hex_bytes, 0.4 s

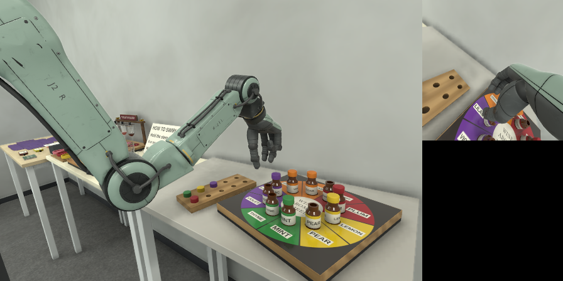R 143 254 706, 0 100 0, 65 0 76, 48, tips 19 22 149, 31 90 150, 8 90 150, -13 48 80. Base. Camera 384, -2 24 97, 100 8 0

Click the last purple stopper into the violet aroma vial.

C5369F8E98008096C194A800800800800800800800800800800800800800800800
